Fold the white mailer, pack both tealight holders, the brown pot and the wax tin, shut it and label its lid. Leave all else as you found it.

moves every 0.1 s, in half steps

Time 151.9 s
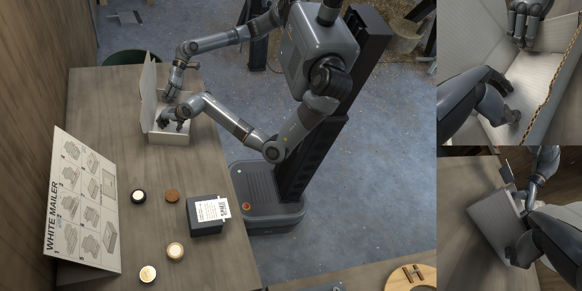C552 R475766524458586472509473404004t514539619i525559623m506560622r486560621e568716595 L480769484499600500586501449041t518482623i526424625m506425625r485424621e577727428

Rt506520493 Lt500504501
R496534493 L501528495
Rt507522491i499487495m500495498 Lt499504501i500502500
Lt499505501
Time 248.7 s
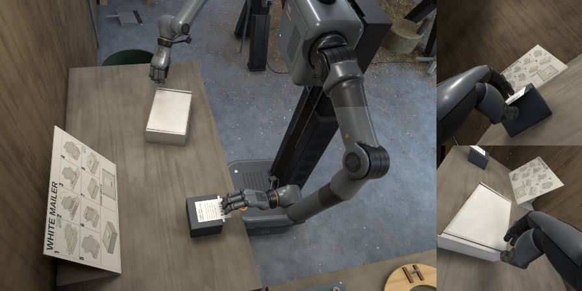C552 R469740527499600500467500405020t517529623i525565625m506565625r486565621e531646601 L536753384423562484561578513026t517475624i525433624m506432624r485431621e616664374

hold
L500500500
Lt500494500i500504500m500504500r501506500
hold
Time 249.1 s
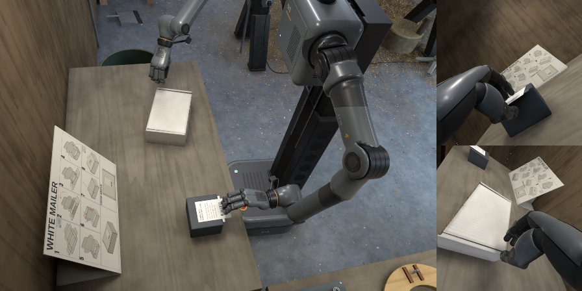C552 R469740527499600500467500405020t517529623i525565625m506565625r486565621e531646601 L536753384423562484561578513022t517472624i525434624m506434624r486434621e616664374

Li500504500m500504500r501506500
Lt500495500i500504500m500504500r501506500
Lt500495500i500504500m500504500r501506500
Li500504500m500504500r501506499
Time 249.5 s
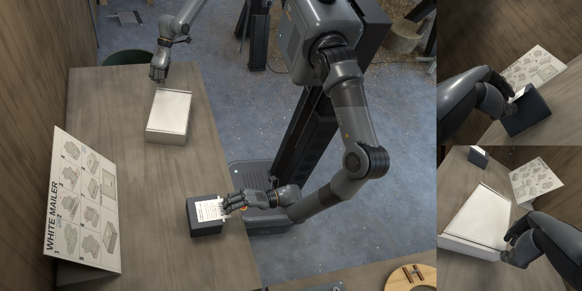C552 R469740527499600500467500405020t517529623i525565625m506565625r486565621e531646601 L536753384423562484561578513010t517466624i525439624m506439624r486442621e616664374

Lt500495500i500504500m500504500r501506499
Lt500495500i500504500m500504500r501506500
Lt500495500i500505500m500504500
Lt500494499i500505500m500504500r500500499
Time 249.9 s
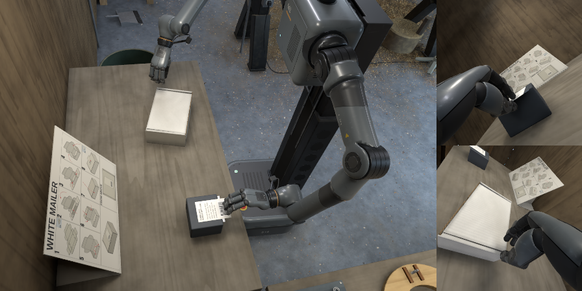C552 R469740527499600500467500405020t517529623i525565625m506565625r486565621e531646601 L536753384423562484561578513004t517464625i524444625m506443625r487446622e616664374

Lt500497499i500505500m500499500r500499499
Lt500493498i500501499m500501499r500502499
Lt501490497i500503498m500502499r500500501
hold
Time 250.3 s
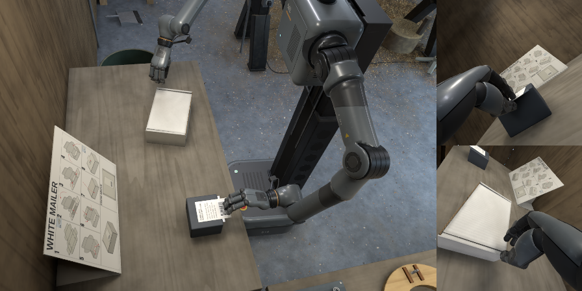C552 R469740527499600500467500405020t517529623i525565625m506565625r486565621e531646601 L536753384423562484561578513002t517462624i524444625m506443624r487446621e616664374

Lr500501500
Li500504499m500503499r500503499
Li500505499
hold
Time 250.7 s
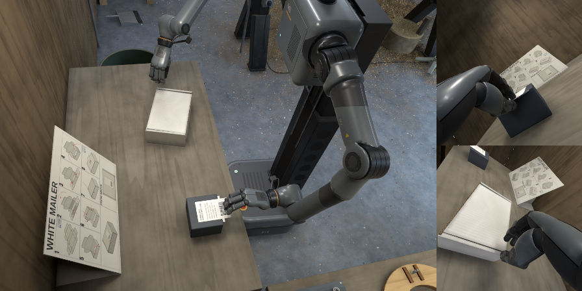C552 R469740527499600500467500405020t517529623i525565625m506565625r486565621e531646601 L536753384423562484561579513001t517461624i524444625m506443625r487446621e616664374

Lt501491497
L502500499
L507496500
L515490502
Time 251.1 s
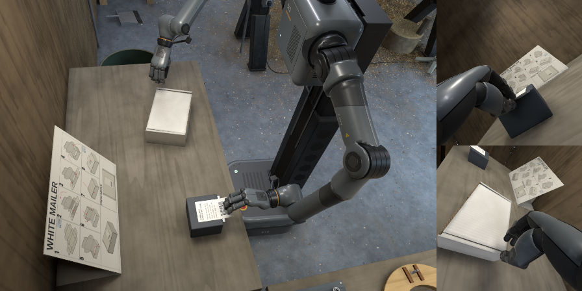C552 R469740527500600500467500405020t517529623i525565625m506565625r486565621e531646601 L536752384423562484561579513000t517460623i524444625m506443624r487446621e616664374

L524482504
L526468508500492500500
L521454508500478500500t501495498i500506497
L511428507500466500500
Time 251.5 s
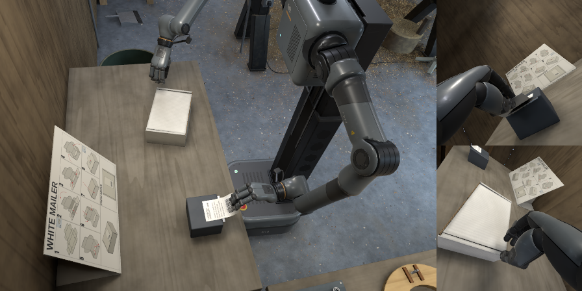C552 R469740527499600500467500405020t517529623i525565625m506565625r486565621e531646601 L542744385426563476559578520000t517458623i524446624m506444624r487448621e618658373

L501404506498460501500
L491400517498462501500
L478414537499472503500
L463442559498490504500
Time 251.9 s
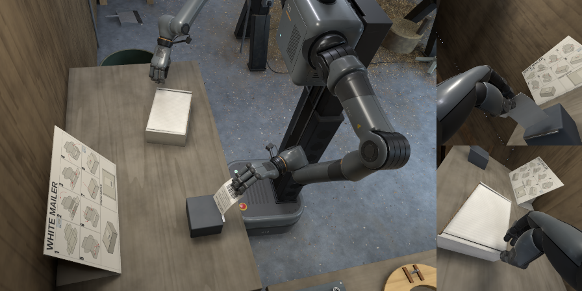C552 R469740527500600500467500405020t517529623i525565625m506565625r486565621e531646601 L539725391433562459553578532000t517459623i524446624m506444624r487449620e619649372

L451472581499508505500
L445494591499518505500e489564509
L445500594499522505500e484568512
L441500596499524505500e479568515
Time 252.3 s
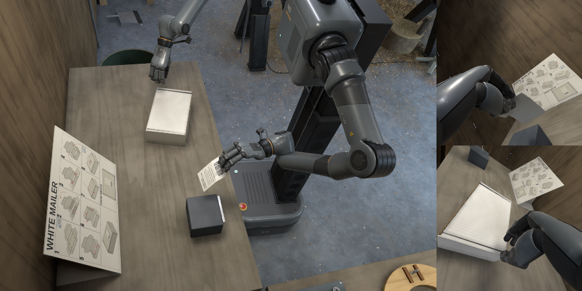C552 R469740527499600500467500405020t517529623i525565625m506565625r486565621e531646601 L527723410427559467554580525000t517459623i524446624m506444624r487449620e618661373

L442500598499524505500e476568519
L444500597499522505500i500503499m500503499e470566520
L444502597500524504500
L443502595500524504500
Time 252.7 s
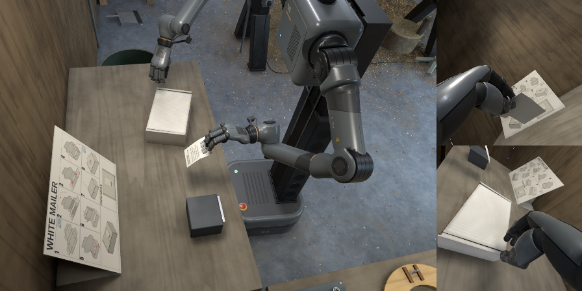C552 R469740527499600500467500405020t517529623i525565625m506565625r486565621e531646601 L515723431420556479554583515000t517459623i524446624m506445624r487449620e612675378

L442502598500524504500
L443502595500524504500
L443500595499524503500
L444500597499524503500e442544535
